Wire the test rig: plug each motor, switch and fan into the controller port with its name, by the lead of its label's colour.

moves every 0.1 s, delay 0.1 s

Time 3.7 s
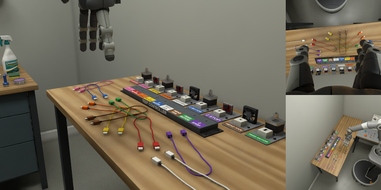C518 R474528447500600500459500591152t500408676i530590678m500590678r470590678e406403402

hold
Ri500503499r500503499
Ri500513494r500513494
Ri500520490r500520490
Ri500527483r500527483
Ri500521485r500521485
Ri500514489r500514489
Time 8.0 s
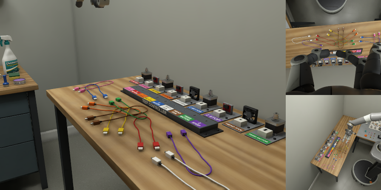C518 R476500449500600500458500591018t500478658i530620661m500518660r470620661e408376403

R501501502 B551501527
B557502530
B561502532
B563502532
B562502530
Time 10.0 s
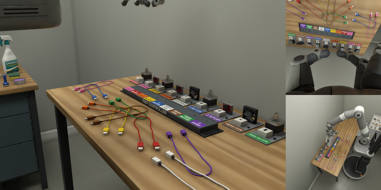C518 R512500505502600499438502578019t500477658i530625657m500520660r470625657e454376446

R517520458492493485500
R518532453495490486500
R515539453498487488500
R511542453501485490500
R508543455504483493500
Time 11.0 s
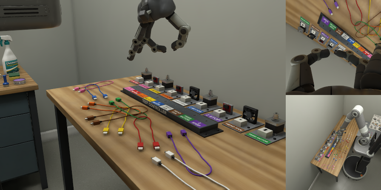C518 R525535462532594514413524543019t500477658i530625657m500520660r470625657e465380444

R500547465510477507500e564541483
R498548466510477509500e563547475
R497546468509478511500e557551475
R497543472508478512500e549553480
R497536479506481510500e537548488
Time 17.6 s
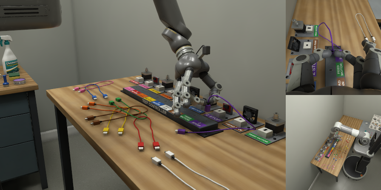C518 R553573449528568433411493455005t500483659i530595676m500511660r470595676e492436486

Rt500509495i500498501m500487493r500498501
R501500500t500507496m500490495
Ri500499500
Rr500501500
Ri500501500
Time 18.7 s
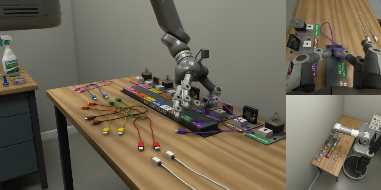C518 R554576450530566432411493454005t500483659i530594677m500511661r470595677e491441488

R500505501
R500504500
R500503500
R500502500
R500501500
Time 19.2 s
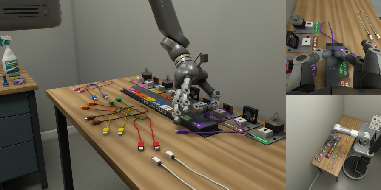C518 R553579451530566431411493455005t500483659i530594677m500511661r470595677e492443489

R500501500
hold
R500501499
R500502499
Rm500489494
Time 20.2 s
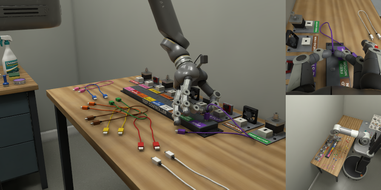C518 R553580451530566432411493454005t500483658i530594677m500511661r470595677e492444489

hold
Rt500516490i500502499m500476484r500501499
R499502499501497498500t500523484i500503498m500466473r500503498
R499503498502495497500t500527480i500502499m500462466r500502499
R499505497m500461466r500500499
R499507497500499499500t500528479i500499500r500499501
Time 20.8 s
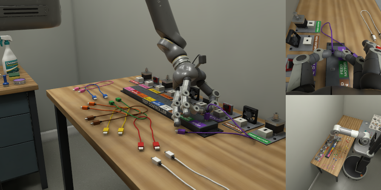C518 R553580451535567434413497451005t500483659i530597675m500511660r470597675e490443490

R499509497i500498501r500499501
R499510497
hold
hold
R499505497t500525482i500499500m500464470r500499500
R499502498t500522485i500498500m500467475
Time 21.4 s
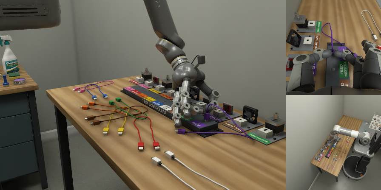C518 R553580451536566434413498450005t500483659i530595676m500511660r470595676e489444491

R500500498t500519488m500472480r500498500
R500499499500500500500t500518489m500474482r500499500
R499498499501497498500t500517489i500501500m500475483
R498499499502495497500t500514491i500500501m500480487r500499501
Rt500510493i500496502m500485491r500496502
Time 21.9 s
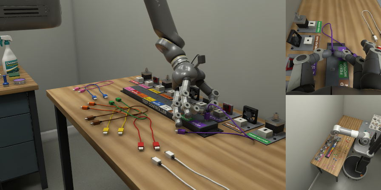C518 R553579451538567436414499448005t500483659i530593676m500511661r470593677e488443492

R500501500501499499500t500508495i500496502m500489494r500497501
R501502500i500499500r500499500
R501502499i500502499m500488493r500502499
R500503500t500510494i500503499m500486492r500503499
Rt500511494i500503499m500485491r500503499
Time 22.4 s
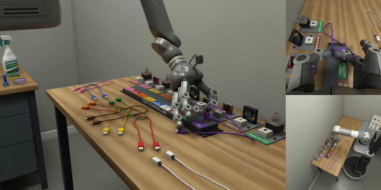C518 R553579451541567438416502446005t500483659i530591678m500511661r470591678e486442493

R500504499t500512493m500483490
R501504498t500513492m500481488
R501504498t500514491m500480487
R501504498499500500500
hold
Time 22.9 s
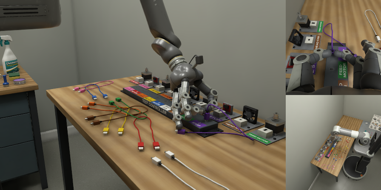C518 R553580451541567438416502446005t500483659i530594677m500511661r470594677e486442493

hold
R500506498t500517489i500502499m500476484r500502499
R500508498t500524483i500504498m500466473r500504498
R500510498t500528479i500502499m500461466r500502499
R500510498
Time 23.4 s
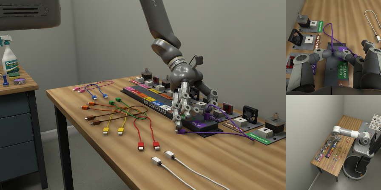C518 R553580451542566438416501446005t500483659i530596676m500511660r470595676e486444493

R500510498i500499500r500499500
hold
hold
R500511497
R500513496
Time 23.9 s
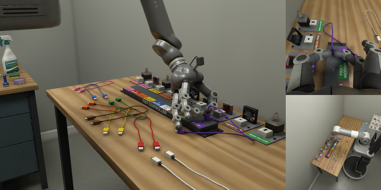C518 R553581451541566437416500445005t500483659i530595676m500511660r470595675e487444493

R501514496
hold
R499510497
R499506498
R499505498
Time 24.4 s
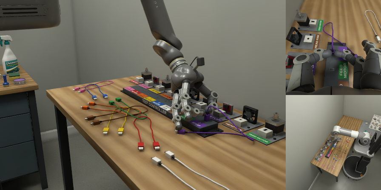C518 R553581451540567437416499445005t500483659i530595676m500511661r470595675e487444493

R499505498
hold
R499505498
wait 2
R499502499t500515491m500477485
R499500500t500500499m500499500
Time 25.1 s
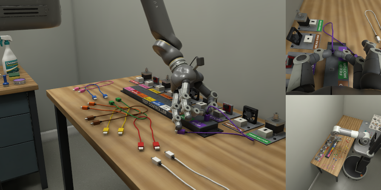C518 R553581451540567437416499445005t500483659i530595676m500511661r470595675e487444493

R499499501t500498500m500501500
R499499502t500497500m500503500
R498497504t500496500m500505500
R496494507t500493500i500508496m500509500r500508496
R493489511t500496499i500516491m500507499r500517491
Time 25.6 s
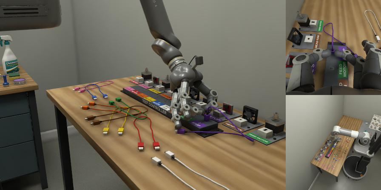C518 R553580451541566438416500446009t500481659i530595676m500513661r470595676e486443493

R489485513502502499500t500500499i500517490m500503499r500522487
R487486507510511500500t500496499i500515491m500506499
R484489496519520501500i500511492r500511492
R483490488523524501500i500509493m500504500r500508494
R482490486524526501500t500498500i500508494r500506495
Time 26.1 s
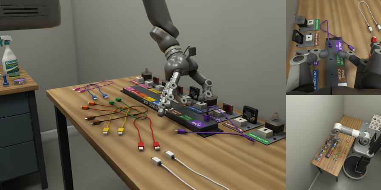C518 R546574455532575442409508460024t500475658i530616663m500523660r470618662e487430488

R482491485523526502500r500504497
R483493483523526502500
R486495480523527503500e517474439
R488497480522527503500e516481439
R491499482520525503500e516487437
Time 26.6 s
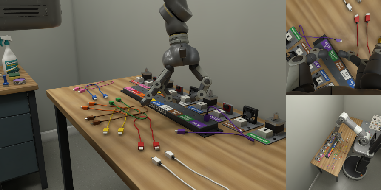C518 R536570447508595470401512512027t500473658i530625657m500524660r470625657e497412459

R494501484518521503500e514493437
R498502487515517503500e511498443
R499502490511513502500
R500502494507508501500
R499502498505504500500
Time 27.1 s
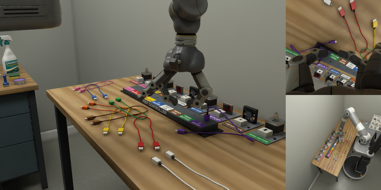C518 R533570440497600499413498550027t500473658i530624657m500524660r470625657e504408429

R500501499
R500501499501501500500
hold
hold
hold
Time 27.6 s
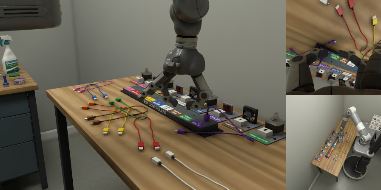C518 R533571440497600502415496552027t500473658i530624657m500524660r470625657e504409426

R500513499500498500500
R501527499499496499500
R501535500499496499500
R500534501500497500500
R499526499
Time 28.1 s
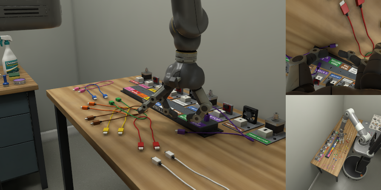C518 R533583440497600501412497548027t500473658i530624657m500524660r470625657e509417428

R500516499
R500509500
R500505500t500505500m500496500
R500502500m500495500
Rt500505500m500495500
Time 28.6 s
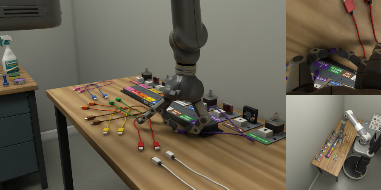C518 R533590439497600502412497548024t500475658i530624657m500522660r470625657e513425429

Rt500504500m500495500
Rm500495500
Rt500498500m500499500
Rt500502498i500499501m500493496r500498501
Rt500507496i500495504m500486492r500495504
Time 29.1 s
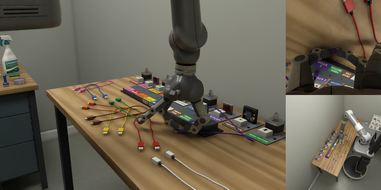C518 R533590439497600502412497548016t500478658i530624657m500518661r470624657e513424429

R500500500t500511494i500491507m500482489r500493506
R495498501i500492506r500492506
R489496501t500512494i500492506m500482490r500492506
R481496502i500492505r500492506
R474499503t500513493i500492505m500482491r500492505
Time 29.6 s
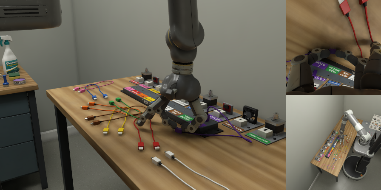C518 R530588440497600502412497548014t500478658i530613666m500516659r470614666e512423430

R470500503i500492505r500492505
R468500503i500492505r500492505
R469500503i500492505m500482490r500492505
R472501503i500492504r500493504
R479502502t500513493i500494503m500480489
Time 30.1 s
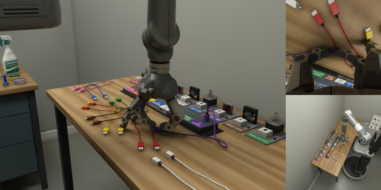C518 R514588441497600502412497548014t500479658i530601674m500516660r470602674e510421436

R486503502r500498501
R492503501t500509495i500506497m500486492r500506496
Rt500501498i500519489m500499497r500515491
Rt500496499i500516490m500507499r500518488
Rt500495500i500516489m500509500r500516489
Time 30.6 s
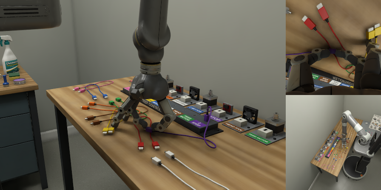C518 R509589442497600502412497548015t500478657i530609669m500516659r470609669e510421440

Rt500494501i500513490r500513490
Rm500505501
hold
R501499500i500502498m500501500
R500496500t500500501m500499500
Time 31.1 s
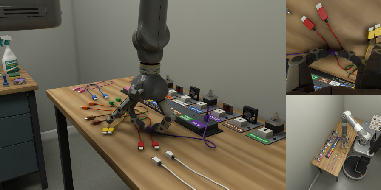C518 R508589442497600502412497548029t500473658i530623659m500525660r470624658e510421440

R500492500t500501500i500502498m500499500
R500485500
R500480500500502500500t500505500m500496500
R499482500499515499500t500502499i500502498m500497499
R498487501498530499500t500505498i500499501m500492497r500497502
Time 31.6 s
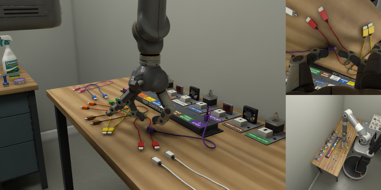C518 R508582442498600502414497551024t500475658i530622659m500522660r470624657e507415439

R498492502498536499500t500500499i500502498m500498500r500500499
R497494501497536500500t500504498i500500499m500493497r500499501
R498495500497536500500t500501501i500503497m500502502r500503498
R498496501497537501500t500502500i500502498m500496499r500499501
R497497501497537501500t500500501i500503497m500504502r500500499
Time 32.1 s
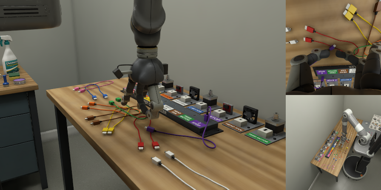C518 R507578442498600498466502594016t500478657i530619662m500517659r470625657e502410443

R498497501498536501500t500500501i500503497r500502498
R498497501498536501500i500503497
R498497500498536501500i500503497m500501501
R498497501498536501500i500503497
R498497501499536502500e497499506
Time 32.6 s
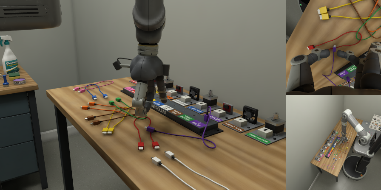C518 R506576442494600496535506593019t500478658i530617664m500520660r470623659e500409447

R498498500499536501500i500505496
R498498500499536501500
R498498500499536501500
R498498500498536500500i500505496
R498498501498536500500i500505496
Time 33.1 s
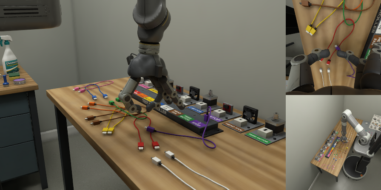C518 R505575443491600499587509548019t500478658i530620661m500520660r470623658e499408449

R498498501498536500500
R498499500498536501500
R499499500498536501500i500502498
R499499500496536500500
R499499500495536501500
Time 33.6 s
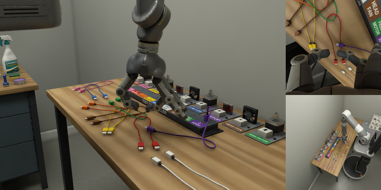C518 R504574443490600501597510479019t500478658i530623659m500520660r470623658e497408452

R499499501495536501500
R500499501495536502500
R500499500494535503500
R501499500493535504500
R501500500492535506500
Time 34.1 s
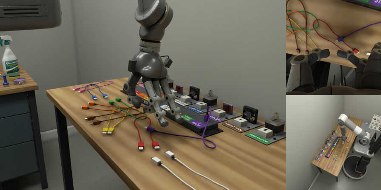C518 R503574443486599499561508421019t500478658i530623659m500520660r470623658e491412468

R503500500492535508500
R504500499492534511500
R504500498492533513500
R504501498493530514500
R504501498495526513500
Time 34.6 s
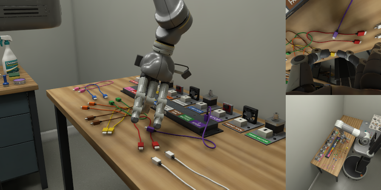C518 R505574443466594498500498400019t500478658i530623659m500520660r470623658e488425483

R503501498498520511500
R502501499499515508500
R501501499500510504500
R500500500501505501500
R500500500501502500500
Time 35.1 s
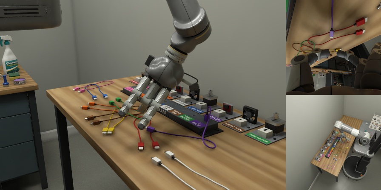C518 R506574442453588507470492405019t500478658i530623659m500520660r470623658e496434480

hold
hold
hold
hold
R504505499501502506500
R508511498502504512500
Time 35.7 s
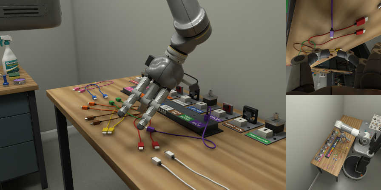C518 R506574442452588508469492405019t500478658i530623659m500520660r470623658e496434479

R511515497504504516500
R512516496504504517500
R510516496504505515500
R508516497503504513500
R506516498503503509500
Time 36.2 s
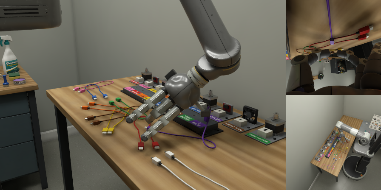C518 R511582441431570517464488407019t500478658i530623659m500520660r470623658e510453466

R504517499502502505500
R502515500501501502500
R500512500
R500509501
R500506500
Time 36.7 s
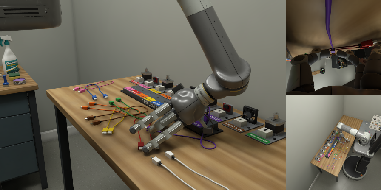C518 R512590441426564520463487408019t500478658i530623659m500520660r470623658e515465459

Ri500502498
R500502499500500500500i500502498
Rt500505500m500495500r500502498
hold
Rm500495500
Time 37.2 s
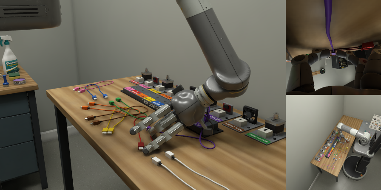C518 R513590441426564520463486408012t500481657i530623658m500517660r470623659e515467459

Rt500503501m500495500r500502498
Rt500503501i500501499m500495500
Rt500499500m500499499
Rt500503498i500499500m500493496r500501499
Rt500507495i500496504m500487491r500497502
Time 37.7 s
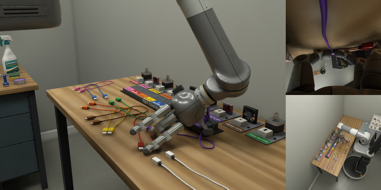C518 R513590441426564520463486408007t500483658i530623658m500513660r470622660e515467459

R499501500t500510494i500492506m500484490r500493505
Ri500490508r500492506
R499499501t500512493i500492506m500482490r500495503
R499496501i500492506r500498501
R499490501i500492506
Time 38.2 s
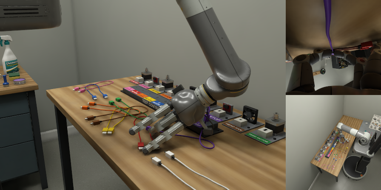C518 R512590441426564520463485408005t500483658i530618663m500512659r470607671e514466459

R500484500i500492506r500503498
R500480500t500511493i500492505m500485491
R500478500t500508495i500492505m500490495r500504498
R500483500t500506496i500493504m500493497
R500492500i500493504
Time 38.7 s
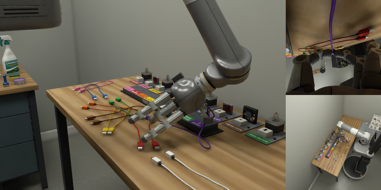C518 R512580441426564520463487408005t500483658i530606671m500512660r470606672e514458460

hold
Ri500496502
Ri500497501r500499500
hold
Ri500497501r500498501
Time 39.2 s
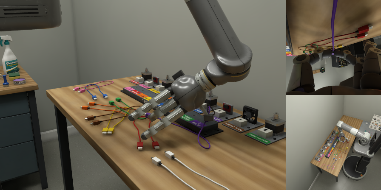C518 R512579441426564520463487408005t500483658i530598675m500512660r470606671e514457460

Ri500497501r500495503
hold
hold
R504489499502496496500
R510477498506491490500
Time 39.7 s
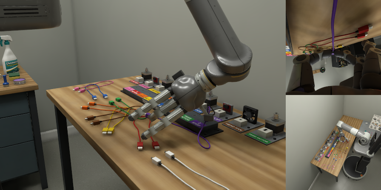C518 R513578441427565519465489407005t500483658i530595676m500512660r470601674e513455461

R520469497511487485500m500491495e492458501
R528466495516484481500
R535465495520482479500t500507496m500489494
R538466496522481479500t500509495m500487492
R539468499521479480500m500486491
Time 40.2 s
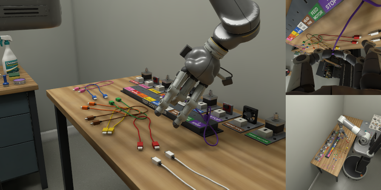C518 R527562439444580523493523403005t500483658i530595676m500512660r470601674e510434457

R539470503520478480500t500511494m500484490
R536474507519477480500t500512493m500482489
R533478510517475480500
R529484514515474480500
R526489517514474479500
